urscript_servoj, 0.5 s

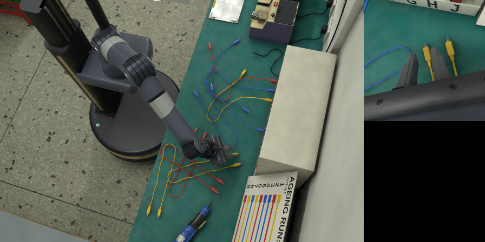R joints 36 62 55 44 55 -90, 657 -277 807, 52 32 -79, 51 -86 -1, 24. Torso joints 418. Base. Camera 754 -694 2248, -21 32 -92, 95 30 -11
servoj([0.6273, 1.0894, 0.9680, 0.7661, 0.9524, -1.5770])
rq_move(200)
set_torso([0.418])
set_base([0.000, 0.000, 0.0000])

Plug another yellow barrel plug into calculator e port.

servoj([0.6097, 1.1607, 0.9537, 0.7954, 0.8911, -1.6061])
rq_move(211)
